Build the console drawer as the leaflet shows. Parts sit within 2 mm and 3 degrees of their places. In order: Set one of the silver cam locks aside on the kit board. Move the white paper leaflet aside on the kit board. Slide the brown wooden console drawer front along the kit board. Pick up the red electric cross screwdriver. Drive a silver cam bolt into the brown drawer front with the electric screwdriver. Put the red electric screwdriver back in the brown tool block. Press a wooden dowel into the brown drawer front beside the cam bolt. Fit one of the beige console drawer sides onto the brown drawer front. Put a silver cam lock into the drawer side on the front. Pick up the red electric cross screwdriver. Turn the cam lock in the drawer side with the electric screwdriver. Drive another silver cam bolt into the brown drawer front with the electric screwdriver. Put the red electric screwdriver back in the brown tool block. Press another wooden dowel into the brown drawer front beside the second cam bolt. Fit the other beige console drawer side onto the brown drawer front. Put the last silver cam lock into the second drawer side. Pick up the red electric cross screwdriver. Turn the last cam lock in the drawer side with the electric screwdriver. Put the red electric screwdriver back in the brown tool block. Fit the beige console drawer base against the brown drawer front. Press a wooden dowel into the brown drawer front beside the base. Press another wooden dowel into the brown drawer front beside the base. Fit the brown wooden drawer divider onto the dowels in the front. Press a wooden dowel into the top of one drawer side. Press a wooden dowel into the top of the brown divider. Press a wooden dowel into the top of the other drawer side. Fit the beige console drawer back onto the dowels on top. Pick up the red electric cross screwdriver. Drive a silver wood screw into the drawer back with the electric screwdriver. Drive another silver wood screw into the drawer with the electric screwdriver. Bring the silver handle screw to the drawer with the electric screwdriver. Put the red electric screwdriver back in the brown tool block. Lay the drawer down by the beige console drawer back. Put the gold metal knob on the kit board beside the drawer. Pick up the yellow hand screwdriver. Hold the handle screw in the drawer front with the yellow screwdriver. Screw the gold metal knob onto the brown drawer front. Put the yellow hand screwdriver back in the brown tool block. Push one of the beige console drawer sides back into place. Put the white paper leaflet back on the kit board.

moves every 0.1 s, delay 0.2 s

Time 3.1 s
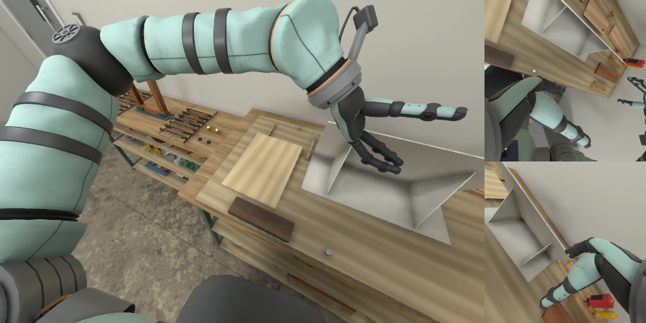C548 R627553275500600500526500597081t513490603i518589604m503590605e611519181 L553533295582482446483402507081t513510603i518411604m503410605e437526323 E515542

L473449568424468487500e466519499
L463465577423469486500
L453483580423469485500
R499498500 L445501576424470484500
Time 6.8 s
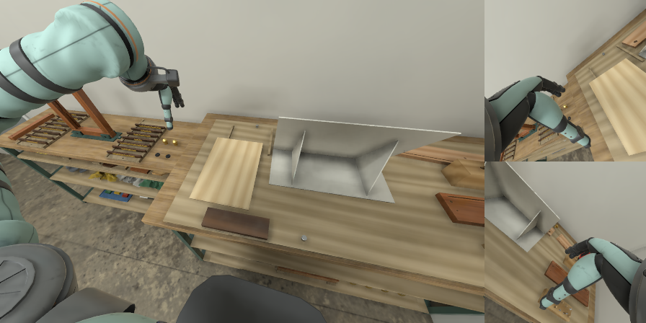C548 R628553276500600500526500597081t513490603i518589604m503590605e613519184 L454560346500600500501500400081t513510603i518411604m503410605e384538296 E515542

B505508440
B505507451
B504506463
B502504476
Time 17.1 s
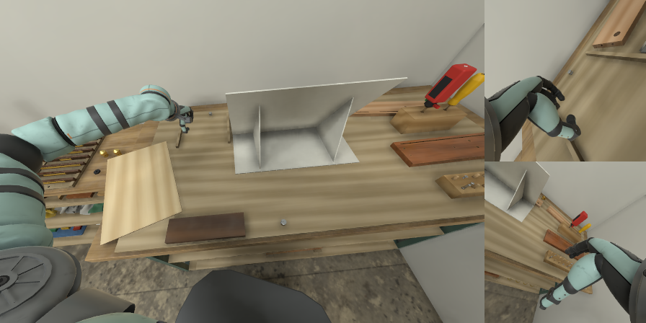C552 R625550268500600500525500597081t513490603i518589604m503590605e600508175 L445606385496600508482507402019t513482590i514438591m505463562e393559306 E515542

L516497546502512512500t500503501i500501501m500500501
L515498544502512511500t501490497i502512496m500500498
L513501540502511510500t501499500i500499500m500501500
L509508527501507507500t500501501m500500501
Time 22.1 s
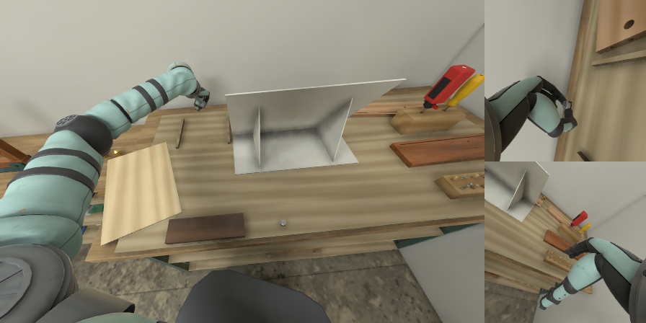C551 R625551268500600500525500597081t513490603i518589604m503590605e600508175 L450602403472595515456501410003t515472590i515452591m505462553e409559316 E515542

L507491449499498500500
L515493451499498500500
L521496453498497500500
L527497455498497500500
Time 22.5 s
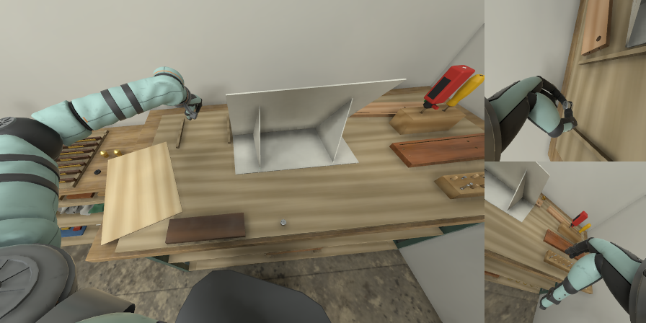C551 R625551268500600500525500597081t513490603i518589604m503590605e600508175 L450596379472595515459502409003t515472590i515452591m505462553e393552306 E515542

L530498456499498500500
L531499457499498500500
L532499458499498500500
L533499458499498499500
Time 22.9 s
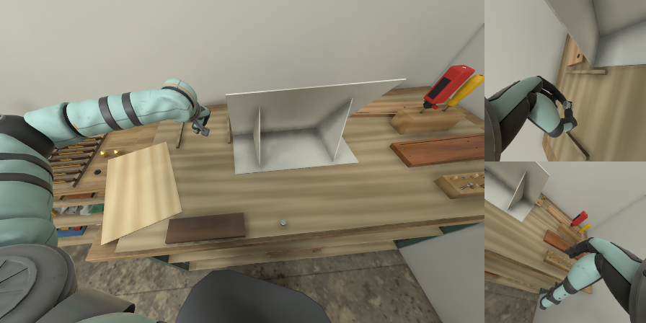C551 R625551268500600500525500597081t513490603i518589604m503590605e600508175 L460596362471595513462501408003t515472590i515452591m505462553e394551307 E515542

L532499457499498500500
L531499458499498500500
L532499458499498500500
L532499458499498500500
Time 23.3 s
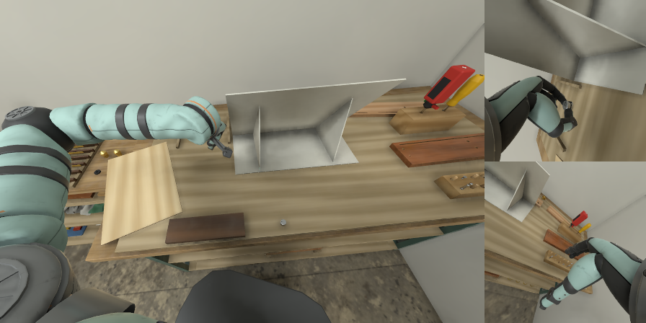C551 R625551268500600500525500597081t513490603i518589604m503590605e600508175 L474596344471595512465501406003t515472590i515452591m505462553e403551313 E515542

L533500460500498500500
L535501461500497500500
L537503464
L539505467499498499500
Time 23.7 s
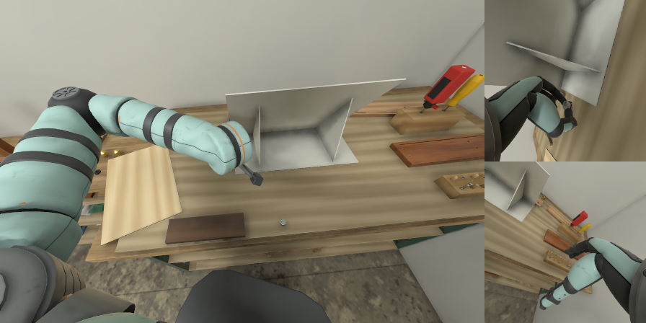C551 R625551268500600500525500597081t513490603i518589604m503590605e600508175 L488596326470595511467501406003t515472590i515452591m505462553e422546321 E515542

L541507471499498499500e560493497
L543508474499498499500
L544510478e555496488
L545512481500499499500e553501484
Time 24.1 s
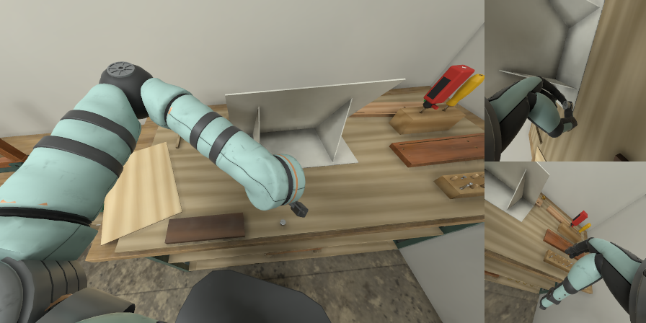C551 R625551268500600500526500597081t513490603i518589604m503590605e600508175 L506599312470595510470501404003t515472590i515452591m505462553e450539323 E515542

L545513483e547511483
L546513483499499499500e543517481
L545512484e538520480
L541512485e534522479
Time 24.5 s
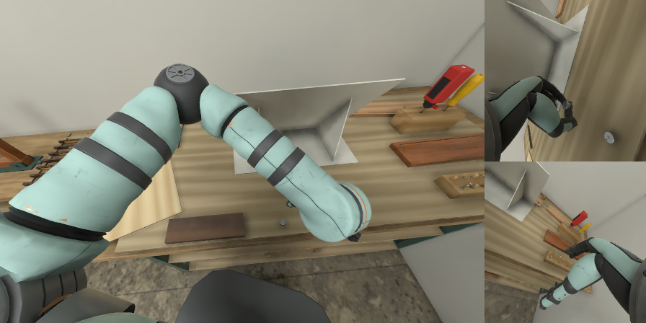C551 R625551268500600500526500597081t513490603i518589604m503590605e600508175 L526605303469595510472501404003t515472590i515452591m505462553e474539316 E515542

L531514488500500498500e524522483
L520516493
L509517497
L501517499500500499500
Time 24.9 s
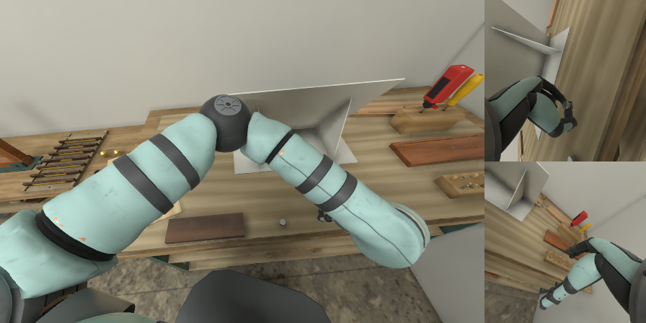C551 R625551268500600500526500597081t513490603i518589604m503590605e599508175 L543611297469595509474500404003t515472590i515452591m505462553e489547307 E515542

L499513500
L499507500
L499502500
hold
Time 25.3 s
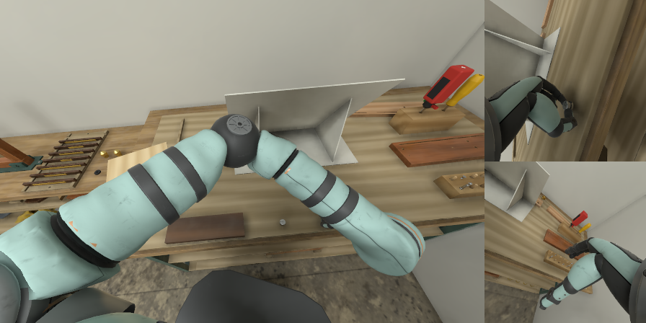C551 R625551268500600500525500597081t513490603i518589604m503590605e600508175 L546619296470595509474500403003t515472590i515452591m505462553e491554304 E515542

hold
hold
Lt500497499i500503499
Lt500499500i500501500
Lt500501500i500499500
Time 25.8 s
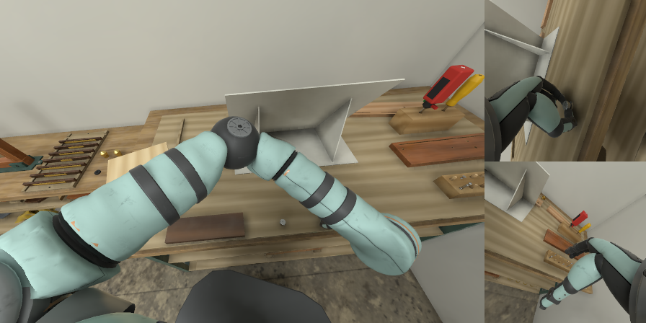C551 R625551268500600500525500597081t513490603i518589604m503590605e600508175 L546620296470595509474500404003t515472590i515452591m505462553e491554305 E515542

Lt500502500i500498500
Lt500502500i500497500
Lt500503500i499497500
Lt500504499i499495500
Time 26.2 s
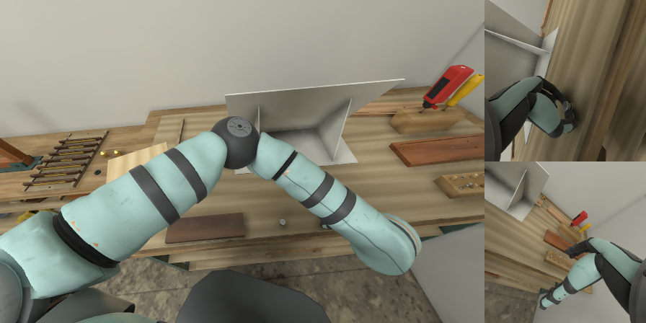C551 R625551268500600500525500597081t513490603i518589604m503590605e600508175 L546620296470595509474500404006t514475590i515450591m505462553e491554305 E515542

Li499495500
Lt500501500i499495500
Lt500499500
Li500500501
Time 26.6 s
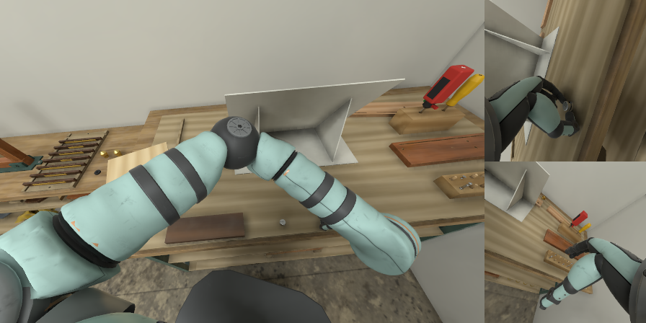C551 R625551268500600500525500597081t513490603i518589604m503590605e600508175 L546620296470595509474500404012t514478589i515445591m505462553e491554305 E515542

Lt500499500i500502500
hold
Li500502500
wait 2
L498490499i500501500
L498480499
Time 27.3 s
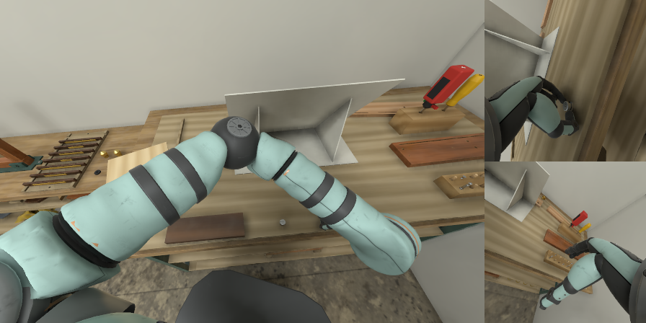C551 R625551268500600500525500597081t513490603i518589604m503590605e600508175 L546620296470595509474501404010t514477590i515446591m505462553e491554305 E515542

L498473499499499500500i500499500m500501504e498484502
L498473499i500498500m500501506
L498482499m500501506
Lm500500505
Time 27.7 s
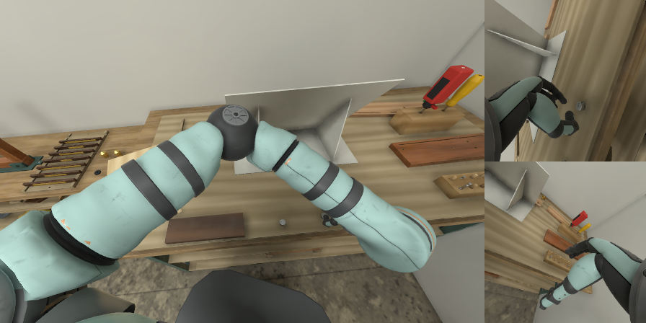C551 R625551269500600500525500597081t513490603i518589604m503590605e600508175 L546610296470595508474500403010t514477590i515446591m505463556e490548306 E515542

Lm500500504
Lt500500501
hold
Lt500502504i499496505m500500504
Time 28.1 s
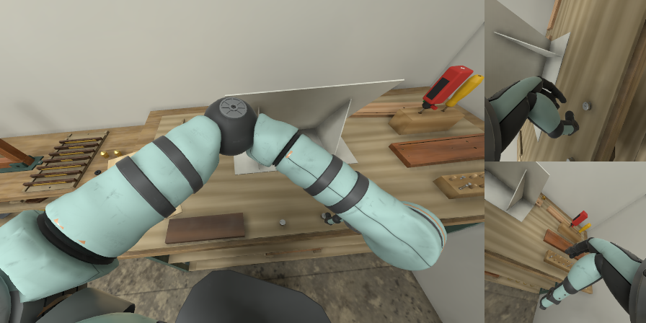C551 R625551269500600500525500597081t513490603i518589604m503590605e600508175 L546609296470595507475500403010t514477590i515445591m505463561e490546306 E515542

Lt500511511i499486512m499496519
Lt500523513i501474513m498477537
Lt500528509i502474507m498456537
Lt499523503i504481501m499455524
Lm500467507
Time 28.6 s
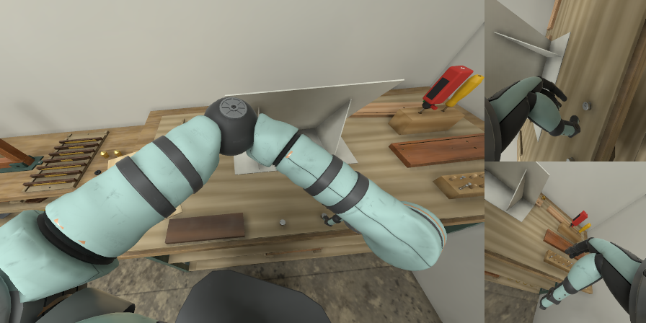C551 R625551269500600500525500597081t513490603i518589604m503590605e600508175 L546609296470595508475500403030t514487601i513430603m504460582e490546306 E515542

Lm500483501
hold
Lm500497500
L498492503501500499500t499491501i500505501m500507499
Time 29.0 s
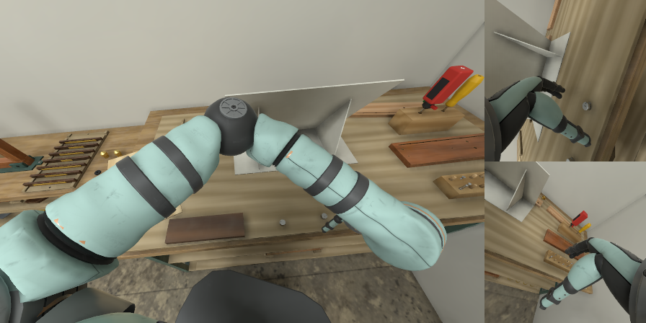C551 R625551269500600500525500597081t513490603i518589604m503590605e600508175 L546609296470595507475500403081t513510604i517411604m503413605e490546306 E515542

L497480509503499497500t499489501i500511501m500512499
L496468515505497496500t500487501i500512501m500511500
L495459520507496496500t500489500i500512500m500512500
L495454523508496495500t500489500i500511500m500512500
